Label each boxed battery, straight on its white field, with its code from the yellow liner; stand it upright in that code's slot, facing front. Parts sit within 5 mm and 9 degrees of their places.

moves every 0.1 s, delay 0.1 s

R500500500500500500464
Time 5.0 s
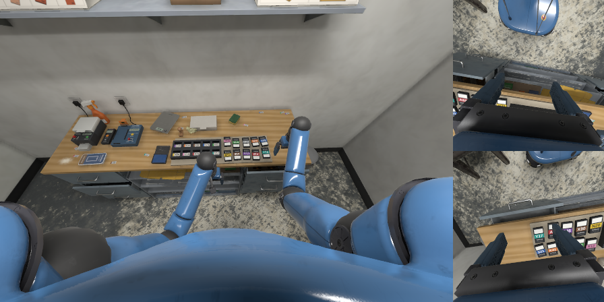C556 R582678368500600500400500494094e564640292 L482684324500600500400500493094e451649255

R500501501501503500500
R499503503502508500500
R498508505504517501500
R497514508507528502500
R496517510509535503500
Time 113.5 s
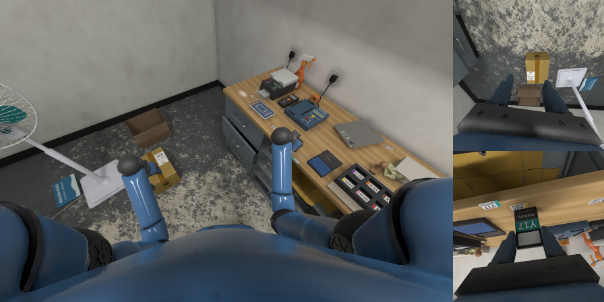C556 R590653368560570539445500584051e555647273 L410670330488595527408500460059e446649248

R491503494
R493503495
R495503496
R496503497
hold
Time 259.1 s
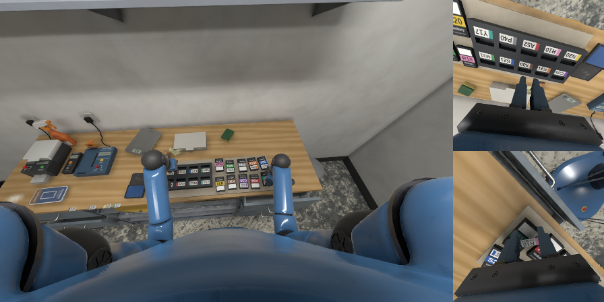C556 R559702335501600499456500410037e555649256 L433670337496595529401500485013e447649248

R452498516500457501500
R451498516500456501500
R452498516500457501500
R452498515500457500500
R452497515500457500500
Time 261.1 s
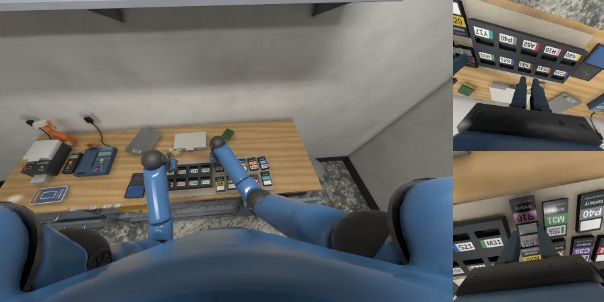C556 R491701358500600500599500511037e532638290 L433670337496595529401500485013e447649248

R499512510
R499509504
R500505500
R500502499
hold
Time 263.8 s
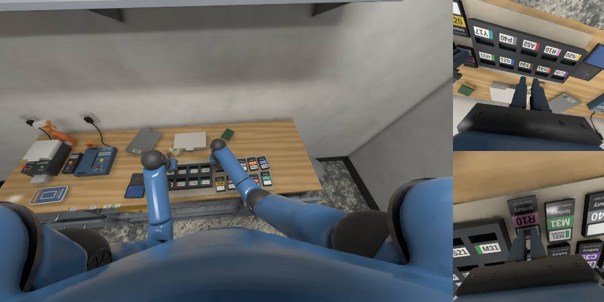C556 R491705357499600500599501511013e533638289 L433670337496595529401500485013e447649248

R500503500
R500505500
R500505500
R500503500
R500504500
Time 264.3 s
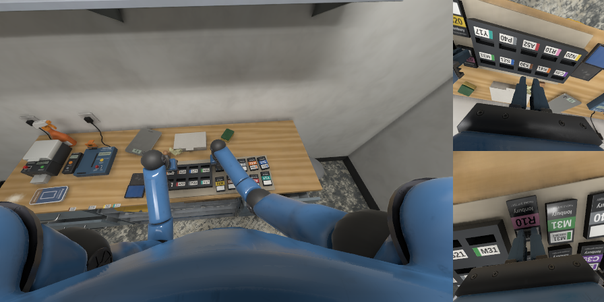C556 R490707358499600500599501511013e532638290 L433670337496595529401500485013e447649249

hold
hold
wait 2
R500501500
R500498500
R500493500
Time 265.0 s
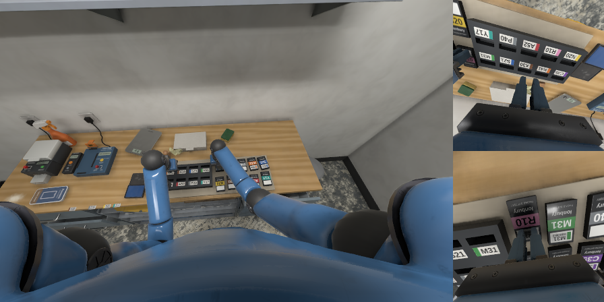C556 R490707358500600500599500511013e532638290 L433670337496595529401500485013e447649249

R500487500
R500483500
R500482499
R500489499
R500497500
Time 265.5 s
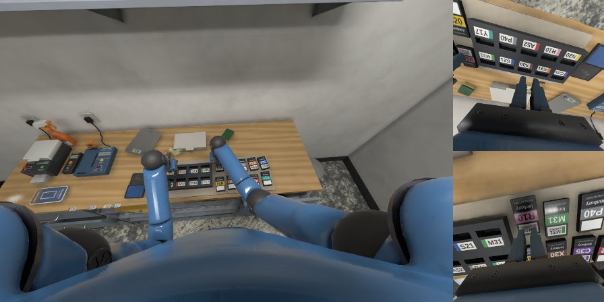C556 R490700357499600500599501511013e533639289 L433670337496595529401500485013e447649249

hold
hold
B500500499
B502503490
B505507473
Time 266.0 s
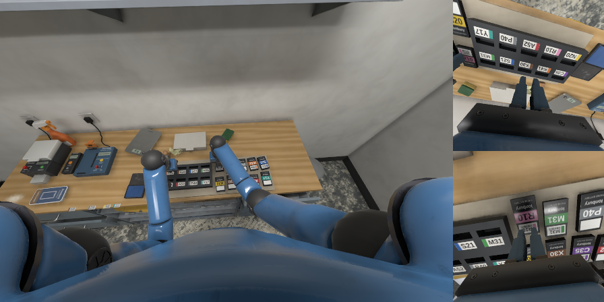C556 R490699357499600500599501511013e533639289 L433670337496595529401500485013e447649248

B508511455
B510514445
B510515443
B509513448
B507510460
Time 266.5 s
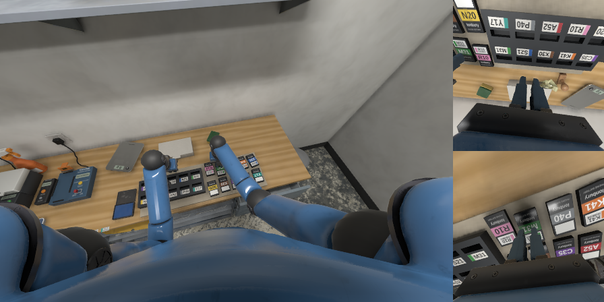C556 R491699357500600500599500511013e533638289 L434670336496596529401500485013e448649246

B504505478
hold
hold
hold
hold
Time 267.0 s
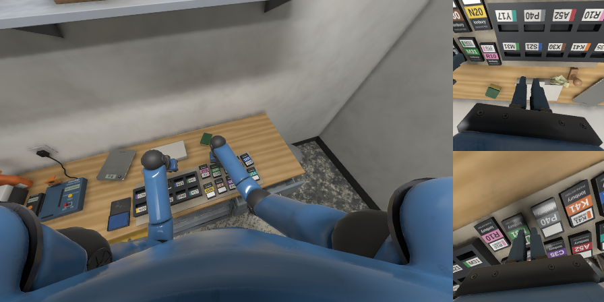C556 R490699357499600500599501511013e532639289 L433670337496596529401500485013e447649249

hold
hold
hold
hold
hold
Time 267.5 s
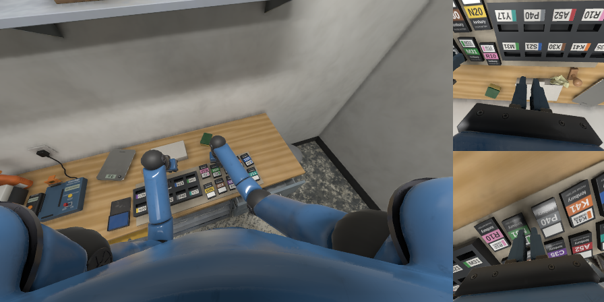C556 R490699357499600500599501511013e533639289 L434670336496596529401500485013e447649248

L494502494499500500529
L485506487499499500500
L472511478498498499500
L461516468496498499500
L456518463496498499500
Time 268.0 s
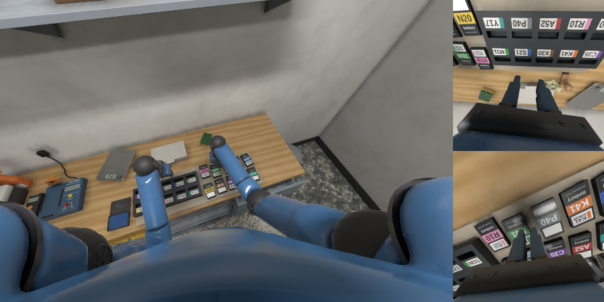C556 R490699357499600500599501511013e533639289 L424674329496596527401501483041e448649244

L454519461496497499500
L453519460495497499500
L452519461495497500500
L452520461495497500500
L452519460495497500500
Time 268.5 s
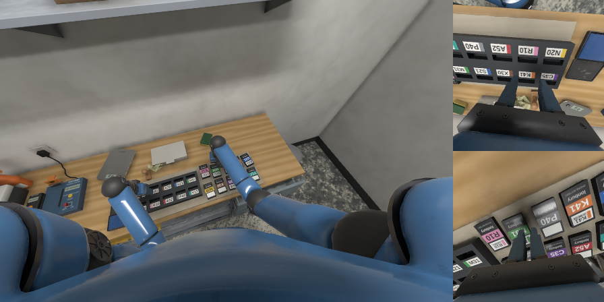C556 R490699357499600500599501511013e533639289 L399684308498598519402502478042e452649240

L452519460495497500500
L452519461494497500500
L452519460494497500500
L452519460495497500500
L451519461495498500500
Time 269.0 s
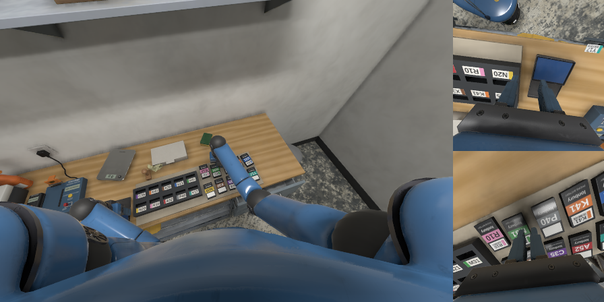C556 R490699357499600500599501511013e533639289 L373695285499599510404502473042e447649246

L451518461494498500500
L453517462495497500500
L457516465495497500500
L468512473496498500500
L480507484
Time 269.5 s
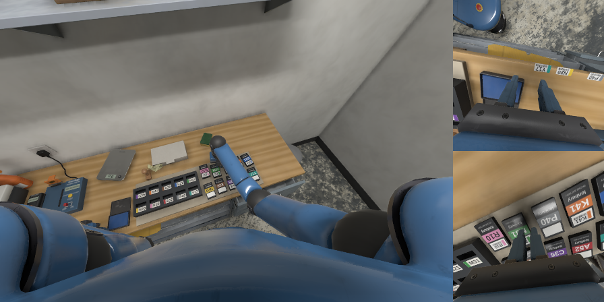C556 R491699357499600500599501511013e533639289 L349705265501600502405501468042e429647249

L490503493498500501500
L497500498
hold
hold
L501501495
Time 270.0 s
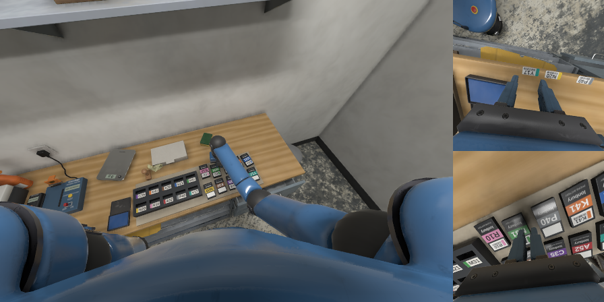C556 R490699357499600500599501511013e533639289 L345706262500600500405500468042e424646249

L503503488
L505505481
L507506477
L506509481
L504512488
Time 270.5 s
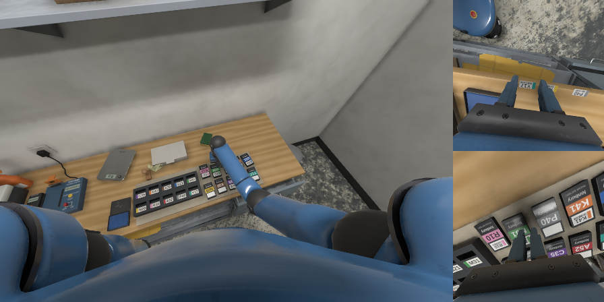C556 R490699357499600500599501511013e533639289 L348709254500600500405500468042e427647247

L501512495
L499509501
L498504504
L498500505
L499500505
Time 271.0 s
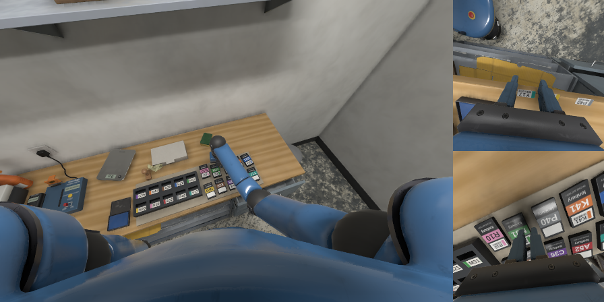C556 R490699357499600500599501511013e533639289 L348714252500600500405500468042e428647247

L500500504
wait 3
L500499500500500500495
hold
hold
L500500500
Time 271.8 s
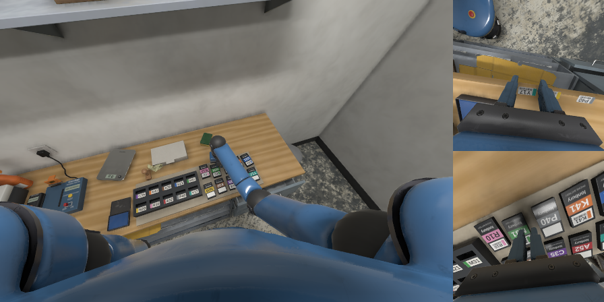C556 R490699357499600500599501511013e533639289 L348714254500600500405500468042e427647247

L500500500501500500495
L500500500501500500495
hold
L500500500500500500495
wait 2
R506498498500506500500 L501500500
R514496497501514500500 L502499500
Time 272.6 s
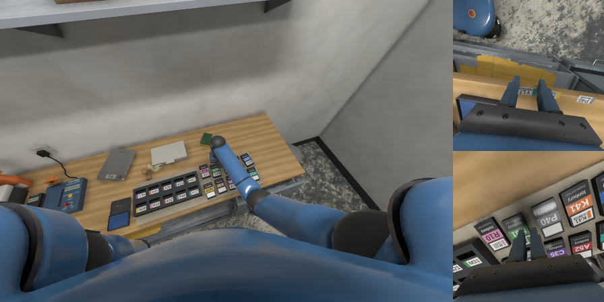C556 R490699357499600500599501511013e533639289 L348714254500600500405500468037e427647247

R526494494502524499500 L502497500
R536491491502534499500 L502493501
R541489490503540499500 L500486505
R543489490504542499500 L497481510
R544489489504543500500 L495480513
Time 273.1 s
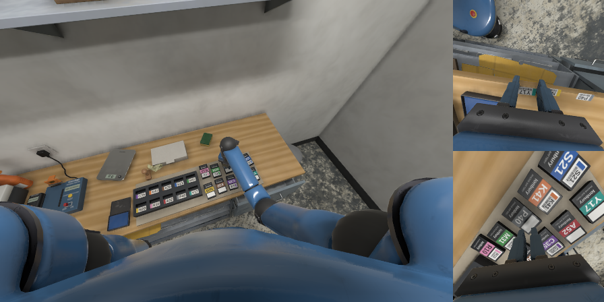C556 R506695354501600504592500460013e541644281 L348710255500600500405500468037e428647247

R543489490504543501500 L495482515
R543489490504542501500 L499488517500503500500
R544489490504542501500 L505494521500507500500
R544489489504543502500 L511496535500514500500
R544489489505543503500 L515495549500520500500
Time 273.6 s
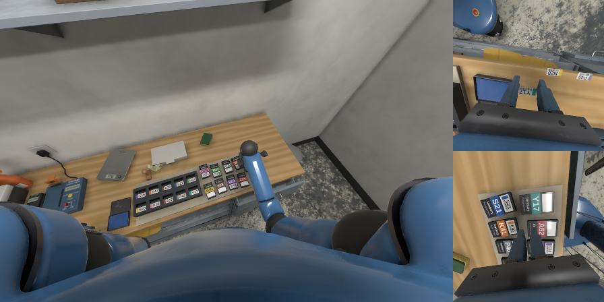C556 R530689348505599510533508406013e551648268 L348703264500600500404500473037e426647250

R544490490505542503500 L518494557500523500500
R543490490505542503500 L519494560500524500500
R543489490506542503500 L519493561501524500500
R543488490506542504500 L518492560501524500500
R543489490506542505500 L516490554501522499500
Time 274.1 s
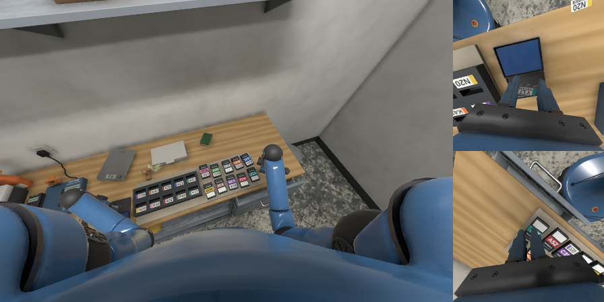C556 R552683343507599515461516409013e555649258 L356700292499600499401500511037e427646257

R544489489507542505500 L515487547500519499500
R544489489507542505500 L515480535500515500500
R544488490507542506500 L517475527501513500500
R543488490508542506500 L528483529501515500500
R543489490508541507500 L541494536500519500500
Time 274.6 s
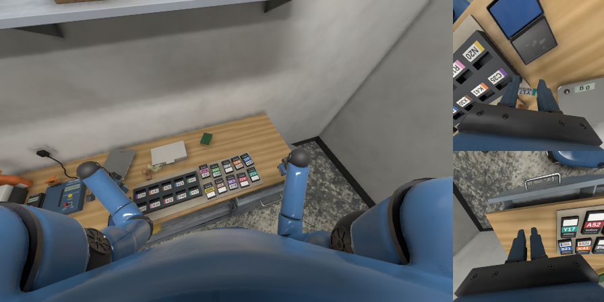C556 R576677338511597520407517468013e555649253 L365692317500600500411500545037e425644266

R542490490508539507500 L548499540500522500500
R539490491507536507500 L549500541500523499500
R529492494505527505500 L548501542500523499500
R518495496503517503500 L548500542500523499500
R507498498502508501500 L548500541501523500500
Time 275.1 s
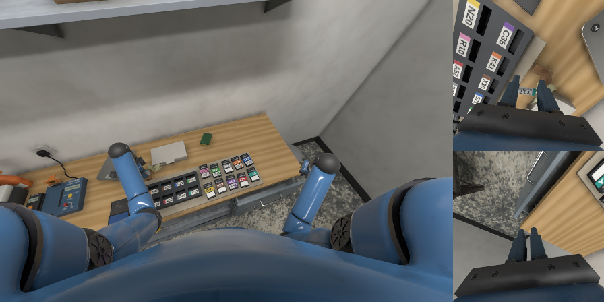C556 R600671332514596525410502544013e556649255 L390689340500600499438500579037e431643273

L547502539501522500500
L546514529500520499500
R500499500 L546524519500518499500
L552521512501518500500
L558511510501520500500
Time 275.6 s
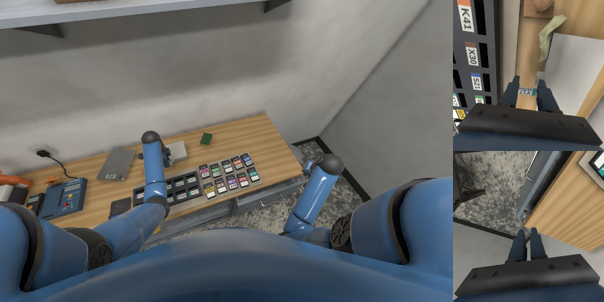C556 R602670332515595526414500551013e556649255 L417695359500600499474501597037e438641282

L562506508500521499500
L563504508500521499500
L563503508500521500500
L563502506500521500500
L563502503500521499500
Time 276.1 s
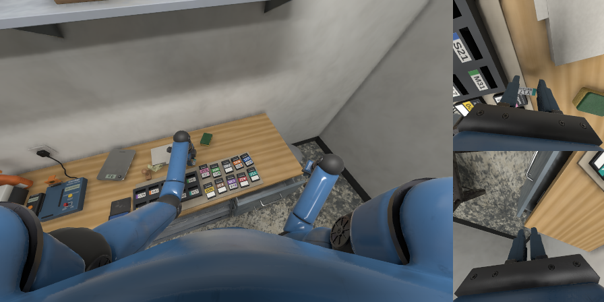C556 R602670332515595526414500551013e556649255 L447699364499600500510500599037e449641284

R500500500 L563502498500521499500
L563501494500521499500
L563500490500521499500
L562500484500521499500
L560500481500521499500
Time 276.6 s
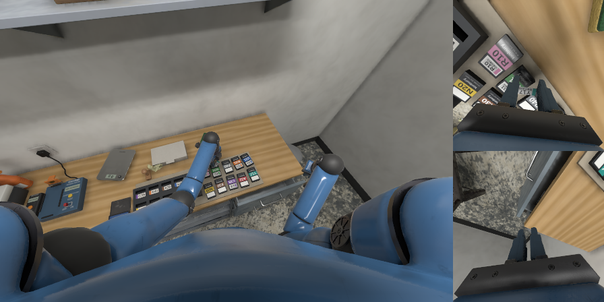C556 R602670332515595526414500551013e556649255 L482700363499600500549501587037e461638287

L559499478500521500500
L558499475500520500500
L558499474500520499500
L558498474500520499500
L556499475500519500500
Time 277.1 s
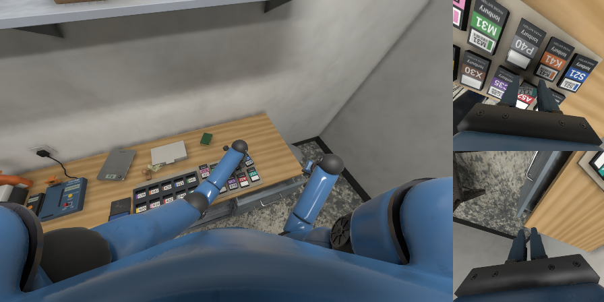C556 R602670332515595526414500551013e556649255 L516700352499600500579501561037e474636285

L551499477500517500500
L538499483500513499500
L523499489500508499500
L510499495
hold
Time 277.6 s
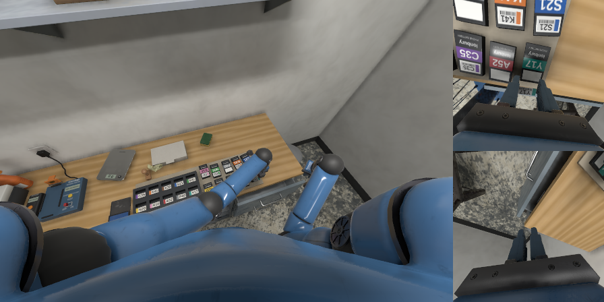C556 R602671332515595526414500551013e556649255 L543699340500600501594500533037e486631284

hold
hold
L499503504
L498506509
L497510514
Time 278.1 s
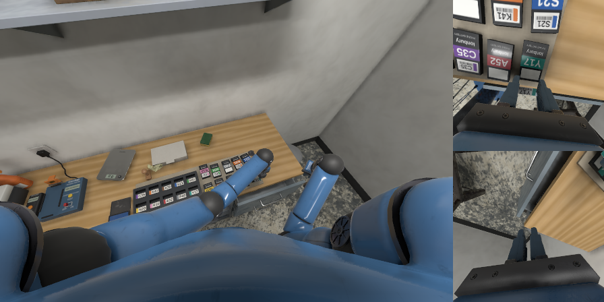C556 R602670332515595526414500551013e556649255 L543700340500600500594500533037e487630284

L496513517
L497512512
L498509505500500500500
L499506501
hold
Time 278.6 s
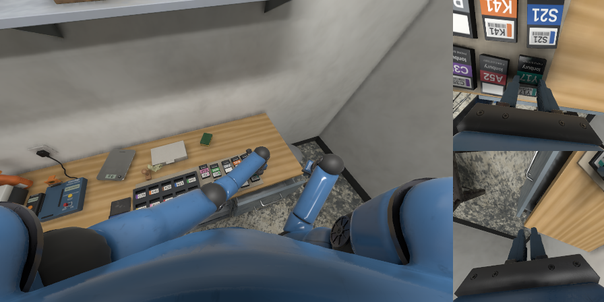C556 R602670332515595526414500551013e556649255 L542706346500600500594500533037e489626290

hold
L500500500
hold
hold
L500499500500500500510
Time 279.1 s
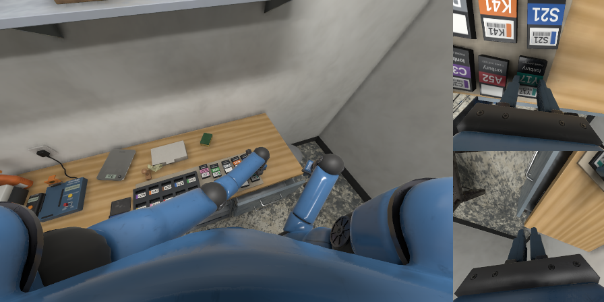C556 R602670332515595526414500551013e556649255 L542707347500600500594500533037e490625290

L500499499500500500508
L500500499
hold
hold
hold
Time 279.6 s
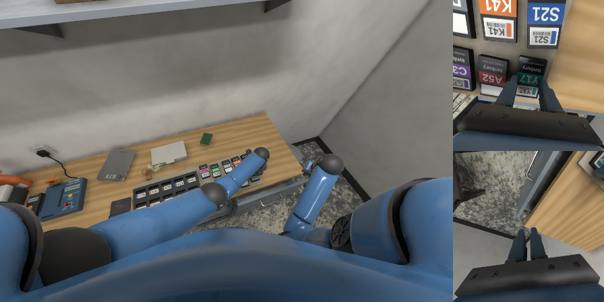C556 R602670332515595526414500551013e556649255 L542707346500600500594500533045e490625290

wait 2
L500498500
L500496499500500500468
L501496495
L502498491
L503499490
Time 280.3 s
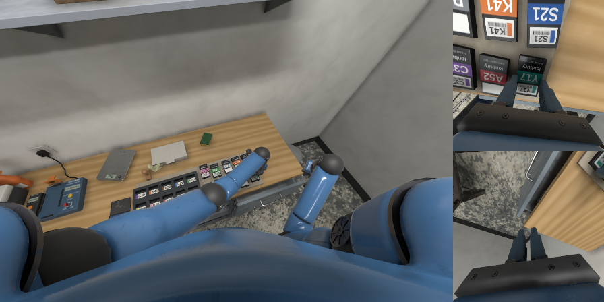C556 R602670332515595526414500551013e556649255 L542706346500600500594500533045e489626289

L503499492
hold
hold
hold
L500502500
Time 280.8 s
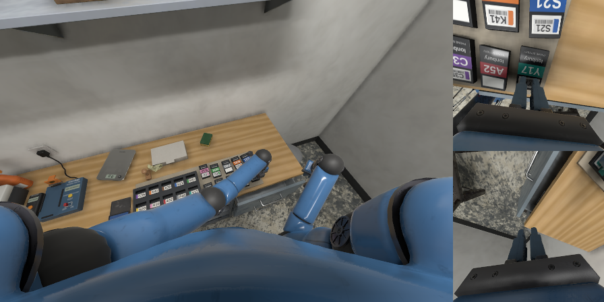C556 R602670332515595526414500551013e556649255 L543705343500600500594500533013e489628287

L500504500
L500504500
L500504500
L500503500
L500504500
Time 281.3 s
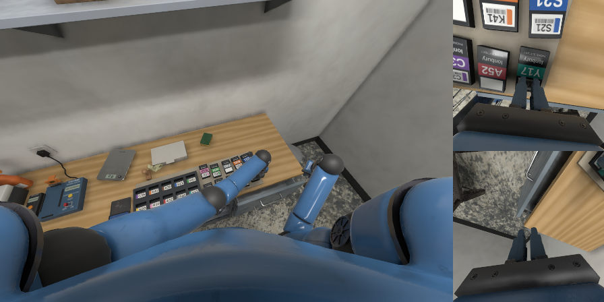C556 R602670332515595526414500551013e556649255 L543707343500600500594500533013e489627288

hold
hold
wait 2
L499502499
L499499499
L500493500
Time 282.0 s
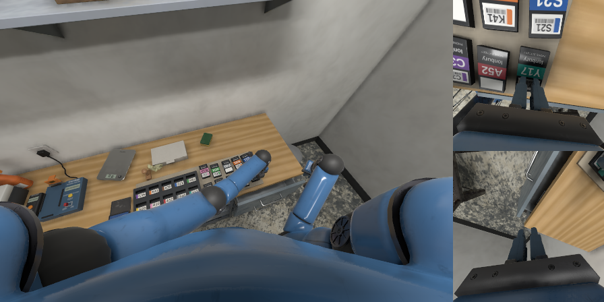C556 R602670332515595526414500551013e556649255 L543707343500600500594500533013e489627288

L500486500
L500483499
L499483499
L500489500
hold
